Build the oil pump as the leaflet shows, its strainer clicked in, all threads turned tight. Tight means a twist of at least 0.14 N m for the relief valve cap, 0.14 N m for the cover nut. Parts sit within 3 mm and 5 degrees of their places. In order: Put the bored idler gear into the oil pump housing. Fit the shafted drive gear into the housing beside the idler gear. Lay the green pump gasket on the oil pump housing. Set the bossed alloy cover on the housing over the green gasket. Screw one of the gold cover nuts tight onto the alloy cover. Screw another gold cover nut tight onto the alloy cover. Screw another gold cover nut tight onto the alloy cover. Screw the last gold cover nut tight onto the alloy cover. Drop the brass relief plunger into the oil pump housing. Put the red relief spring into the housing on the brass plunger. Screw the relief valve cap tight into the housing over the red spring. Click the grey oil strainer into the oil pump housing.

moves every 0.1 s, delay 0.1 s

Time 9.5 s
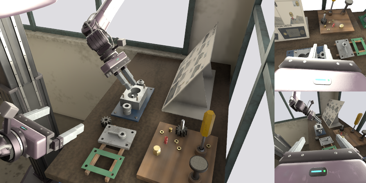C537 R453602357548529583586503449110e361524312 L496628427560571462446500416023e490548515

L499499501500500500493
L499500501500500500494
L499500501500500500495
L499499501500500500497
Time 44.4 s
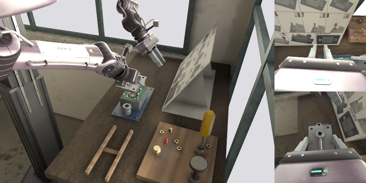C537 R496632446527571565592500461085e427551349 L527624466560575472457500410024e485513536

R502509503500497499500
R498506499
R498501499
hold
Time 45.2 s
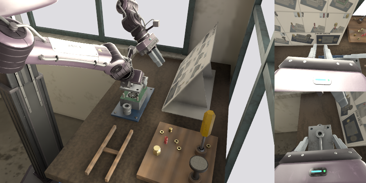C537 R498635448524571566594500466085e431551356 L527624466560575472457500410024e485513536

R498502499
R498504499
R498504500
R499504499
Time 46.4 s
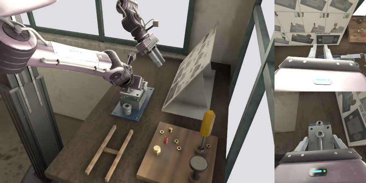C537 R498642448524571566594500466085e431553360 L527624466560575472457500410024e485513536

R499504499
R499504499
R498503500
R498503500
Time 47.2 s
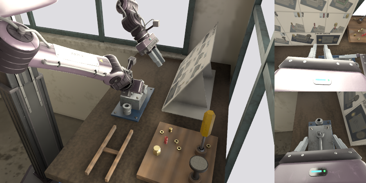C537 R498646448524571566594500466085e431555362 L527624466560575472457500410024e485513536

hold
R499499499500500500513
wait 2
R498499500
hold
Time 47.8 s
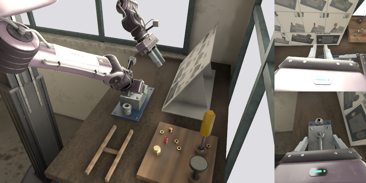C537 R498646448524571566594500466099e431555363 L527624466560575472457500410024e485513536

hold
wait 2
R497491496 L498500491501496503500
R495482492 L498502481502492506500
R493478486500502500500 L497502472502489507500
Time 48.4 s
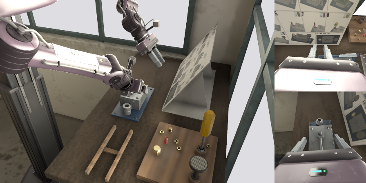C537 R497645447524571566594500466098e431554361 L527625465559576474460500409024e486514536

R490477481500504500500 L496503466503487509500
R486480477500507500500 L496503464503487510500
R482486473500511500500 L497503465503486510500
R479490471500513500500 L497503465502486511500e522536457
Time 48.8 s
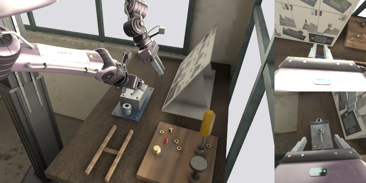C537 R493635439528571564592500460098e426551347 L527626450552584487477499403024e492525528

R475490467500515500500 L496503461502484512500
R472489461500518500500 L495503455501482514500
R470488457500520500500 L493504450500480516500
R470487456500520500500 L493505448500480516500e513519429
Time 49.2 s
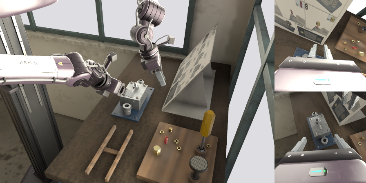C537 R482630421544572553577500436098e404550328 L526628429535594500505498400024e502545499

R469488457500519500500 L492504450499481515500e514501435
R470488457500519500500 L494502453497482513500e512491443
R470488457500519501500 L495502457496484512500e508488450
R469488457499520501500 L496502459496485511500e504488455
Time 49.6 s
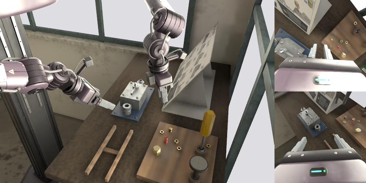C537 R470625404557572540557500418098e387546320 L524630409515599504531499405024e506545478

R469488457499520500500 L496502467496488508500e501490464
R469488457500519500500 L497501478497492505500e499495476
R471489460500518500500 L499499489498495503500
R473490464500517500500
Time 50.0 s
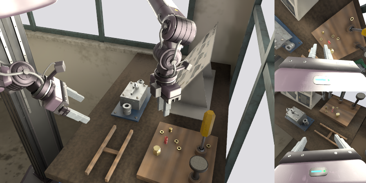C537 R457620384565573521530500405098e365537315 L522631394501600501548500412024e507540463

R480492472499513500500
R487495482499509500500
R493497491500505500500
L500500501
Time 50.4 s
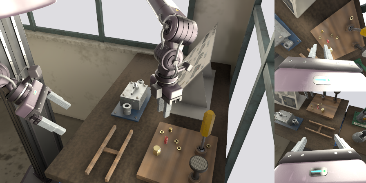C537 R447616370568573507510500401098e352530316 L522631393500600500550500413024e507541462

hold
hold
hold
hold
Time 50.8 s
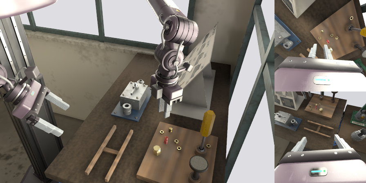C537 R447616370568573506509500400098e351530316 L523631393500600500550500413024e507541462

R499500502
R499500503 L500499503
hold
hold
hold
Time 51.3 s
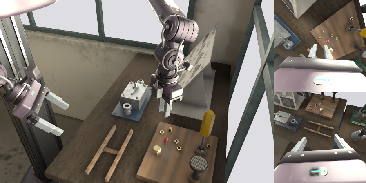C537 R447616370568573506509500400098e351530316 L523631394500600500550500413024e507541463

R500502501 L499502501
R500509501e502510500 L499509501e499509497
R499517501e501518500 L499517502e499517497
R499523502e502522500 L500523502e499521496
R500522501e503522500 L500522501e499520496
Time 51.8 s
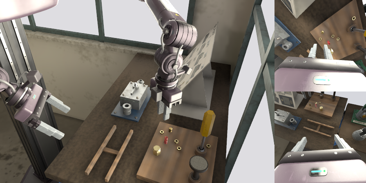C537 R447621370568573506509500400098e351534316 L522636394500600500550500413024e507545463

R499520501e502520499 L499520501e499520497
R499518501e501519499 L500518501e500520497
R499517502e500520499 L500517502e500520498
R499513502e499517499 L499512502e501518499
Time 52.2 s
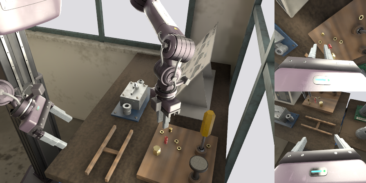C537 R447630370568573506509500400098e352543316 L523645394500600500550500413024e507554462

Re499509500 L499505501
R500500501
hold
hold
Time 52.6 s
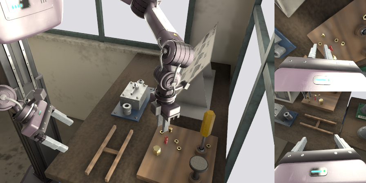C537 R447634370568573506509500400098e351548316 L523649394500600500550500413024e507558463

hold
R499500501 L500505501
L500510501500499500500
L499511501
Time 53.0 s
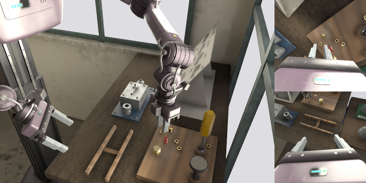C537 R447634370568573506509500400098e351548316 L523651394500600500550500413024e506559462

L499511502500499500500
L500509502
L500507501
L499504501
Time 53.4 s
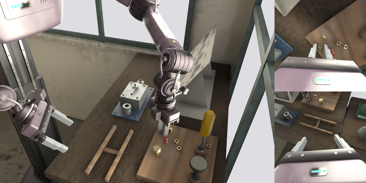C537 R447634370568573506509500400098e351548316 L523655394500600500551500414024e506561461

hold
hold
L500499501500500500494
hold
hold
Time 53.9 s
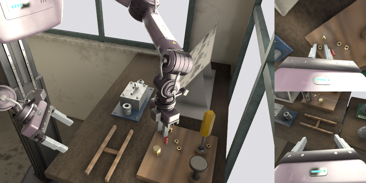C537 R447634370568573506509500400098e351548316 L523656394500600500551500414018e505561461

L499500501500500500494
hold
L499500501500500500496
hold
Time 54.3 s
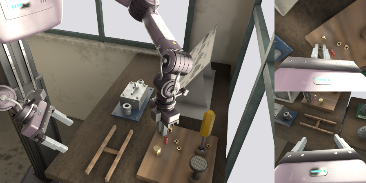C537 R447634370568573506509500400098e351548316 L523656394500600500551500414013e505561461

L499500502500500500496
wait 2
L499491501
L499483502500499500500
L496476506500494500500
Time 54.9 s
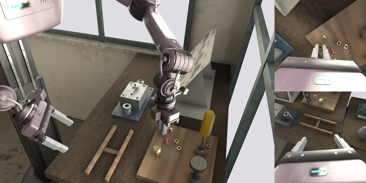C537 R447634370568573506509500400098e351548316 L523653394500600500551500414012e506561461

L491474511500488500500e509486514
L485480519500480500500e511482519
L479489526500472500500e509484523
L476494529500468500500e507486524
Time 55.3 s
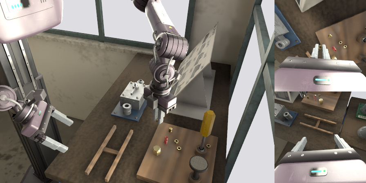C537 R447634370568573506509500400098e351548316 L518645400500600500570500429012e509555468

L477494529500468501500e506485523
L477494529500468501500e504487522
L476494528500468501500e502490522
L476495528500468500500e499496523
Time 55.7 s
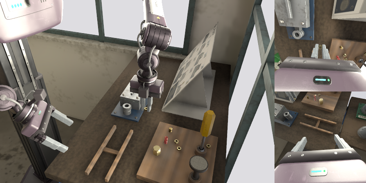C537 R447634370568573506509500400098e351548316 L506642414500600500597500477012e512548483

L476494528501468500500e497500524
L477494528500468501500e495501524
L477494528500468500500e495500525
L477494529500468500500
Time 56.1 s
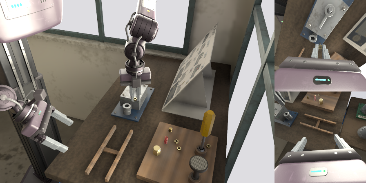C537 R447634370568573506509500400098e351548316 L495639426500600500597500526012e510547495

L477495528500469500500
L479498524500472501500
L483502520500477501500
L490508512500487500500
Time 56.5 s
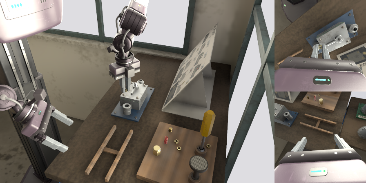C537 R447634370568573506509500400098e351548316 L487638437499600500577501563012e506547505

L496512505501496500500
L499508501500499500500
L500502500
hold
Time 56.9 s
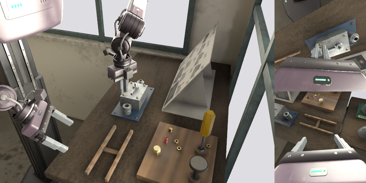C537 R447634370568573506509500400098e351548316 L486642438499600500575500566012e506549505

hold
hold
hold
L499500499
hold
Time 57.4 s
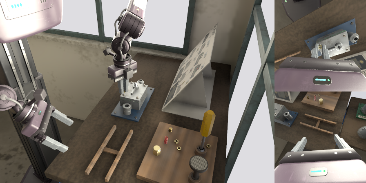C537 R447634370568573506509500400098e351548316 L486642438499600500575501566012e506549505

hold
hold
L500501500
L500503501
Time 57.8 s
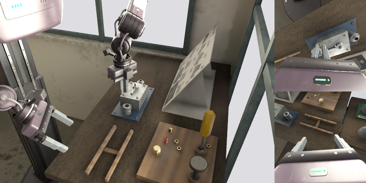C537 R447634370568573506509500400098e351548316 L486642438499600500575501566012e506549505

L500505501
L499505501
L499503501
hold
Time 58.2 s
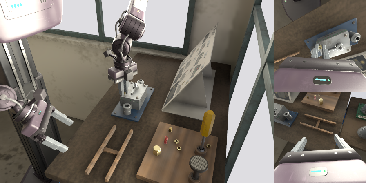C537 R447634370568573506509500400098e351548316 L486643438500600500575501566012e506549505

hold
L499502501
L499501501
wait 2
L498500501
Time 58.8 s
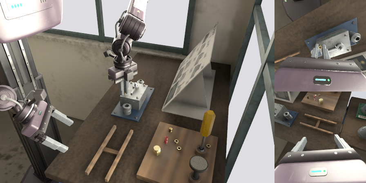C537 R447634370568573506509500400098e351548316 L486643438499600500575501566012e506549505

hold
L498501501
L498503501
L499503501
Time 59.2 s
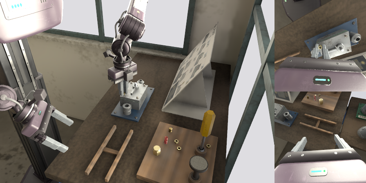C537 R447634370568573506509500400098e351548316 L486644438499600500575501566012e506550505

hold
hold
L499501500500524500490
L499501501500548500500e504494494
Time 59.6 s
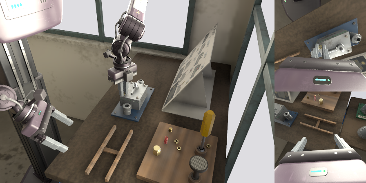C537 R447634370568573506509500400098e351548316 L486644438500600500578500562012e506550505

L499501501500555500500
L499501501500556500500
L499501501500557500500
L499501501500556500500
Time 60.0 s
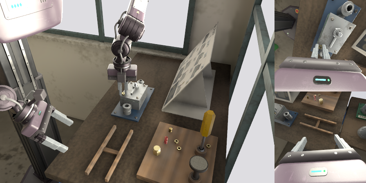C537 R447634370568573506509500400098e351548316 L486644438500600500599500483012e507548503

L499501501500556500500
L499501501500557500500e504494494
L499501501500556500500
L499501501500556500500
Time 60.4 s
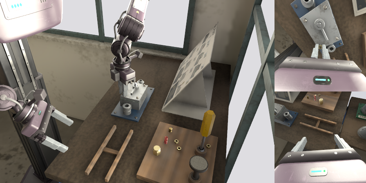C537 R447634370568573506509500400098e351548316 L486644438500600500552500414012e508546502

L499501501500557500500
L500501500500557500500e504493493
L500501500500556500500
L500501500500556500500
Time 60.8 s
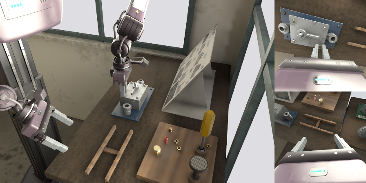C537 R447634370568573506509500400098e351548316 L486644438500600500469501405012e509543500

L499501500500556500500
L499501500500557500500
L499501500500557500500e503494493
L499501500500556500500
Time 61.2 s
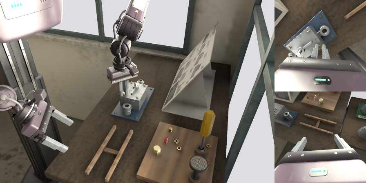C537 R447634370568573506509500400098e351548316 L486645438501600500408501462012e510541499

L499501500500556501500
L499501500500557501500
L499501500500557500500e504492494
L499501500500556500500
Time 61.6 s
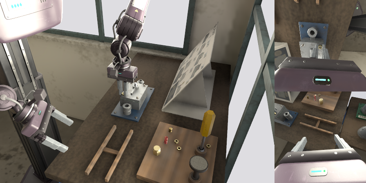C537 R447634370568573506509500400098e351548316 L486645438500600500411500545012e511539497

L499501500500556500500
L499501500500552500500
L499501500500533500500
hold
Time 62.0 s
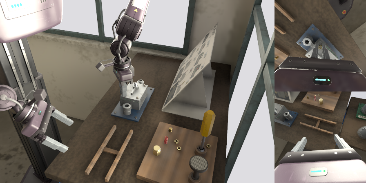C537 R447634370568573506509500400098e351548316 L486645438500600500469500595012e512535495

hold
hold
L499500501
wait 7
L499499501500500500510
L499499501500500500508
hold
hold
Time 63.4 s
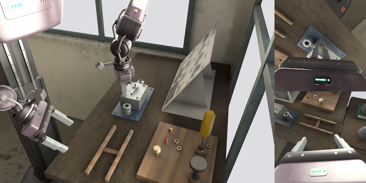C537 R447634370568573506509500400098e351548316 L486645438500600500473500596012e512535495

hold
hold
L500500500500495500500
L500501500500474500500
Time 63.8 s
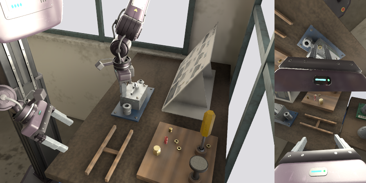C537 R447634370568573506509500400098e351548316 L485644438500600500473500596020e512535495

L500501500500453500500
L500500501500445500500
L499499501500443500500
L499500501500443500500e498505502
